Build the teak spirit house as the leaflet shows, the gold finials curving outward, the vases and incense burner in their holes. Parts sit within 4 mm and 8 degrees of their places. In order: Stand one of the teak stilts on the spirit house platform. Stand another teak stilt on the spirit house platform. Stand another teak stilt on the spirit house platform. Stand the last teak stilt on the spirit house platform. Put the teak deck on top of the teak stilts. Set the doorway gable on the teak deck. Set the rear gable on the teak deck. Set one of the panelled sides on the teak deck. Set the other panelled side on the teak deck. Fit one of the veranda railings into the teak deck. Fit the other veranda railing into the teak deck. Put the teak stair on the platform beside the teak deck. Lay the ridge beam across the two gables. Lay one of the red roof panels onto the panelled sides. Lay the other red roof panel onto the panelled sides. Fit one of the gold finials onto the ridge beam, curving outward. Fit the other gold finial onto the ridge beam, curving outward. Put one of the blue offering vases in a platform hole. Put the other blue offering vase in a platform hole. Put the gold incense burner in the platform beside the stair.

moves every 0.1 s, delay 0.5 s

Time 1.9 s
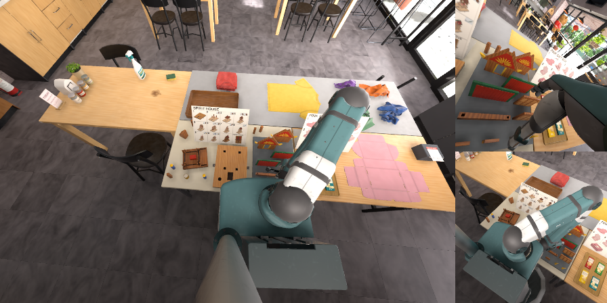C565 R579720324499600500557500582096t515488623i521606624m504606625e590589333 E501565

hold
Rt507504501i500503499m500501500
Rt537527501i501509496m500509499
Rt558557487i503525486m500522495
Rt551582467i505531479m500539482
Rt512589453i505530475m500536479
Rt487564462
Rt479534480i501505494m500508493
Rt489510495i500498502m501500499
Rt495503499i498481511m501488509
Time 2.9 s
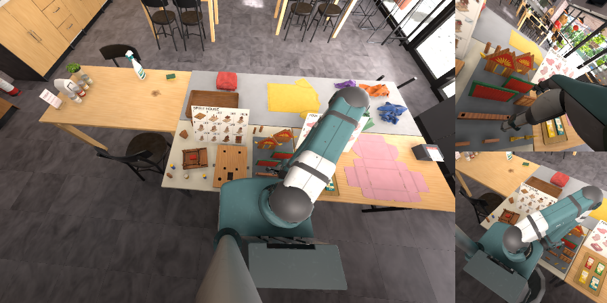C565 R579720324499600500557500582083t563523620i523621617m504622623e590589333 E501565

Rt501498501i497459511m501464515
Rt501497503i497448501m500445509
Rt504495503i499461492m500450500
Rt504496502m500468492
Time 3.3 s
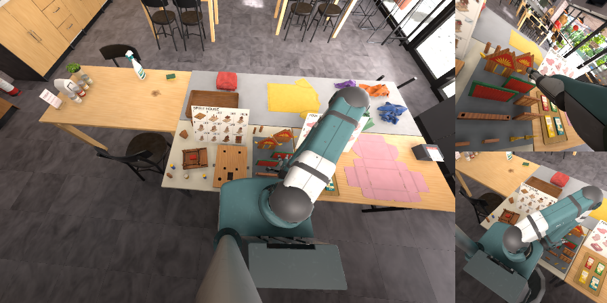C565 R579720324499600500557500582031t562600577i526640601m504651604e590589333 E501565

Ri500494496
hold
Ri499496498m500495498
R497500502500500501500i500494495m500493495
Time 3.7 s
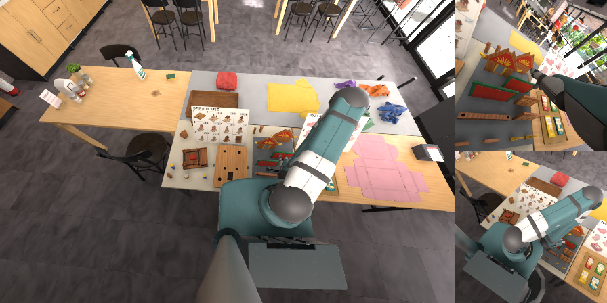C565 R579720324499600500557500582000t561598579i523586609m505597617e590589333 E501565

R493499504500499502500t498501500i500493495m500492495
R484498509499498505500t497502500i500493496m500492495
R474498516499497508500t495502499i500492496m500492495
R466498521498496510500t495503499i500492495m500492495
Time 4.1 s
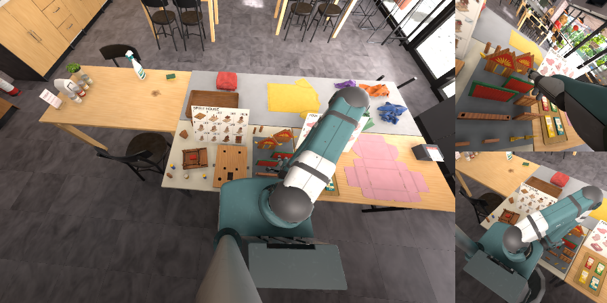C565 R579720324499600500557500582000t564595579i523581605m505584611e590589333 E501565

R459497525497496511500t502499500i500497499m500497500
R454496528495496512500
R452496529494497511500m500501502
R452496528494498510500
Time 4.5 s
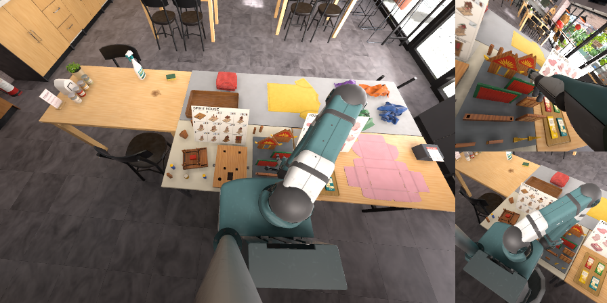C565 R574719327494600499555504583000t563597579i523572599m505574605e582586337 E501565

R452496526493499509500
R451496525492499508500
R449496523492500507500
R447496520492501506500
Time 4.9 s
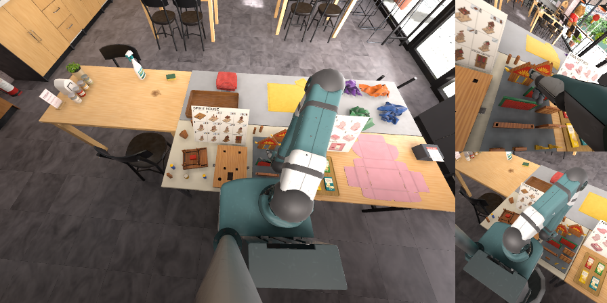C565 R556718337478597492549518586000t563597579i523567597m505570604e560577341 E501565

R447496516491502505500
R446496512491503504500
R445495510491503503500
R445495507491503501500
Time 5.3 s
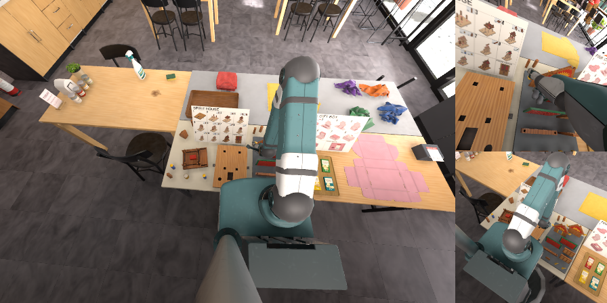C565 R534716348466592481544533583000t564596579i523568598m505570604e540571340 E501565

R446496503491503500500
R446496500491504499500
R445495498492504498500
R449495497493504498500
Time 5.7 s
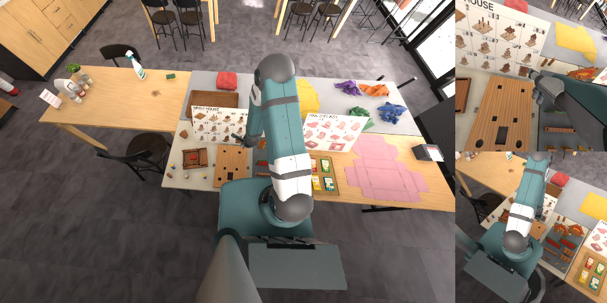C565 R511714354459586470544547576000t564596579i523568598m505570604e523568336 E501565

R457496496494504498500
R468497497496503498500
R480498499497502498500
R490499500
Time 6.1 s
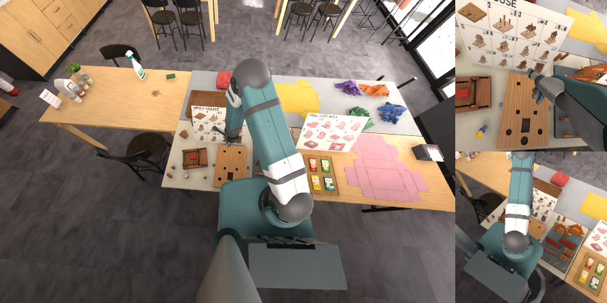C565 R488712354458582461549557566000t564596579i523568598m505570604e508569330 E501565

hold
R500499500
hold
hold
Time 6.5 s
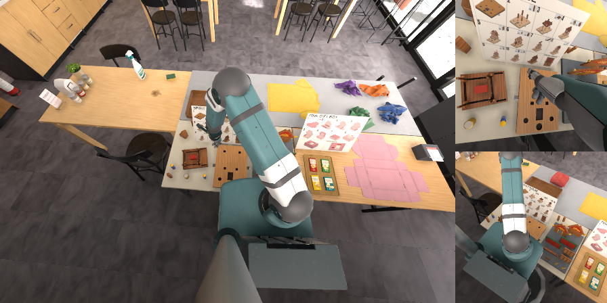C565 R471711353459580456554560559000t564596579i523568598m505570604e500571327 E501565

hold
hold
Re501501499
Re502501497
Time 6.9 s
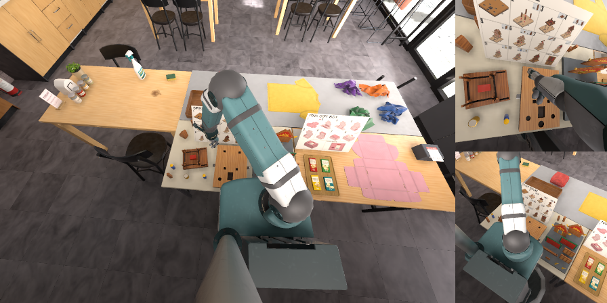C565 R469711353459580456555560558000t564596579i523568598m505570604e499571326 E501565

hold
Re502501496
Re503502495
R500499500e504503494
Re504502494
Re504503494
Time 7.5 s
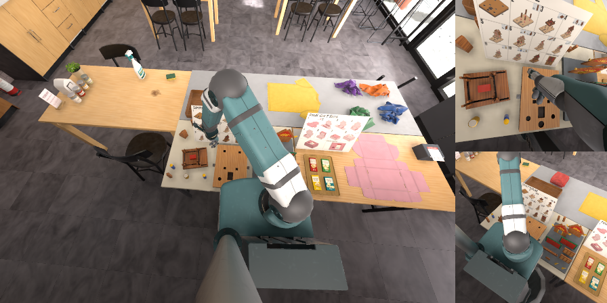C565 R469709353459580456555560558000t564596579i523568598m505570604e500570325 E501565

Re505504493
Re506505492
Re506505492
Re506505492
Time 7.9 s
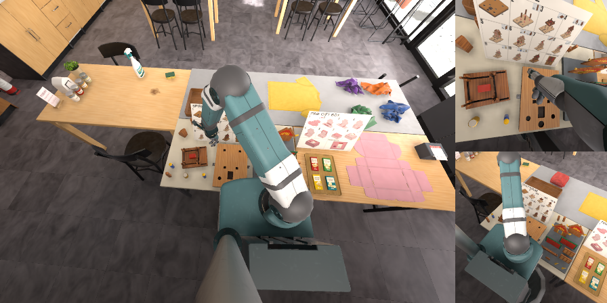C565 R469703353459580456555560558000t564596579i523568598m505570604e502566323 E501565

Re506506491
Re507507491
Re506507490
Re507508491
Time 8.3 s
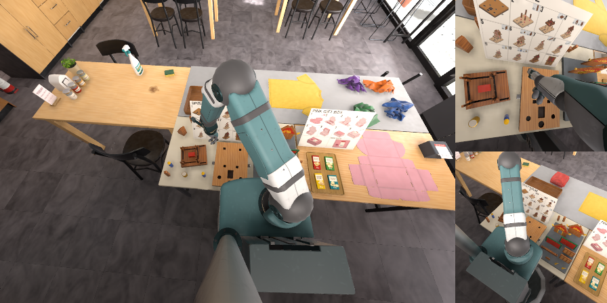C565 R469696353459580456555560558000t564596579i523568598m505570604e504560320 E501565

Re507508490
Re507509490
Re507509490
Re507509490
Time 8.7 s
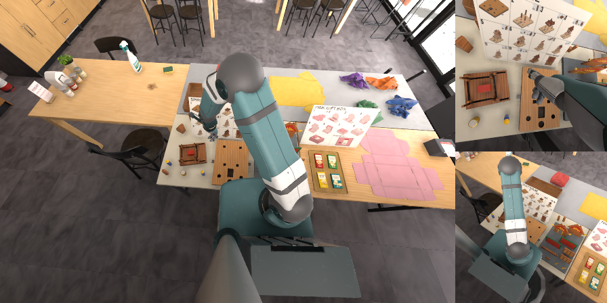C565 R469687353459580456555560558000t564596579i523568598m505570604e507555316 E501565

Re507510490
Re507511490
Re507511490
Re507511490
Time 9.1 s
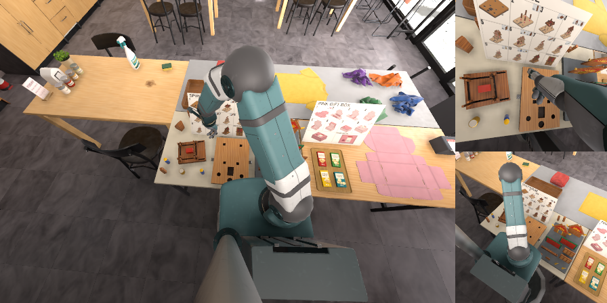C565 R469678353459580456555560558000t564596579i523568598m505570604e510549312 E501565

Re507512490
Re507512490
Re507512491
R500500500e506512491
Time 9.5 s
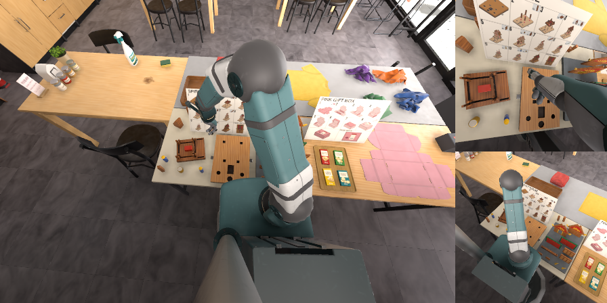C565 R469668353459580456555560558000t564596579i523568598m505570604e513544307 E501565

Re506512492
Re505510493
Re504508495
R500501500e503507496
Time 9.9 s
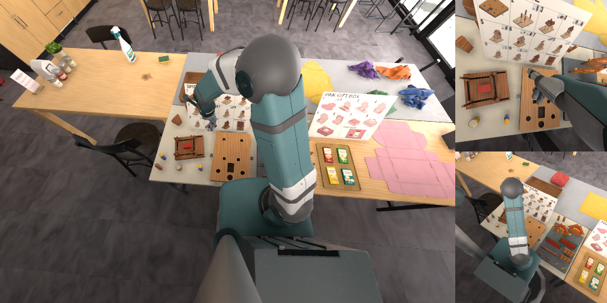C565 R469660353459580456555560558000t564596579i523568598m505570604e516541303 E501565

Re502506497
hold
Re501503498
R501501500
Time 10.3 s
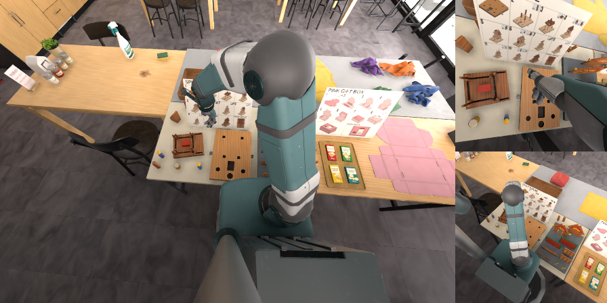C565 R469652353459580456555560558000t564596579i523568598m505570604e518538300 E501565

hold
hold
hold
Rt507491503
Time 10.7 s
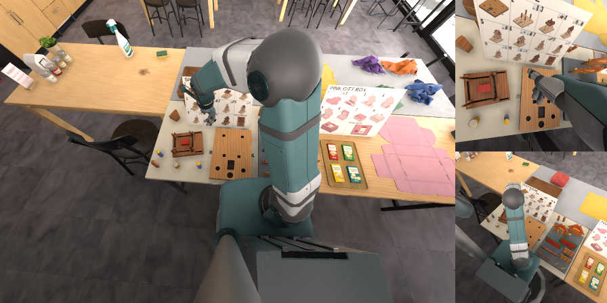C565 R469650353459580456555560558000t564596579i523568598m505570604e519537299 E501565

Rt503490505
Rt508487506
Rt524469508
Rt527465507
Rt523462505
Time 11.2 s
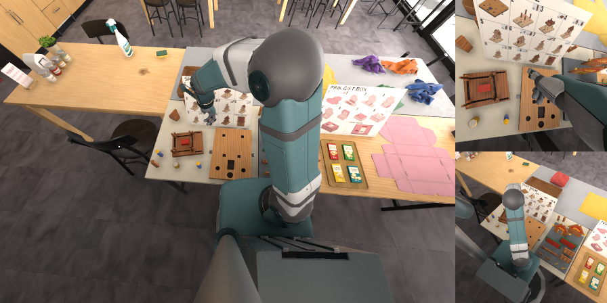C565 R469649353459580456555560558000t564596579i523568598m505570604e519537299 E501565

Rt512466504
Rt503469506
Rt500470505
Rt496469505
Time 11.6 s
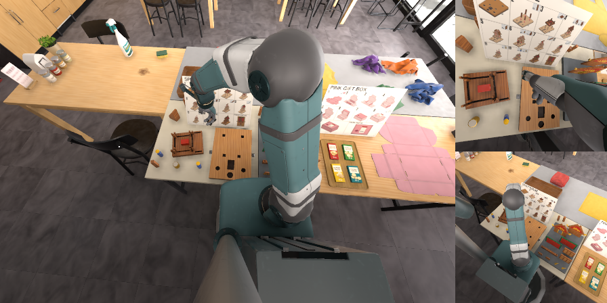C565 R469649353459580456555560558000t581574588i523568598m505570604e519537299 E501565

Rt493470504
Rt489473504
Rt496503504
Rt500554494
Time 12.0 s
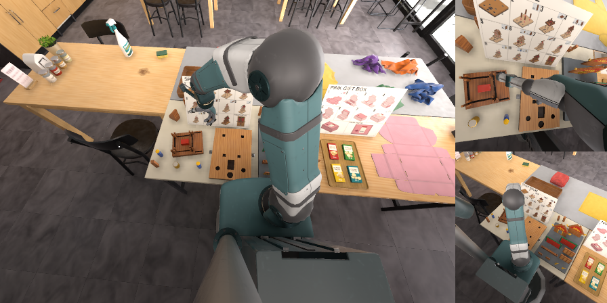C565 R469649353459580456555560558026t596528596i523568598m505570604e519537299 E501565

Rt484591481
Rt475581479
hold
Rt485519492
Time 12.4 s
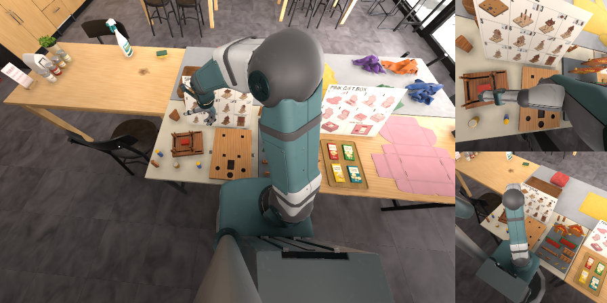C565 R469649353459580456555560558056t588498601i523568598m505570604e519537299 E501565

Rt493507496
Rt501493505
Rt501490506
Rt508486506
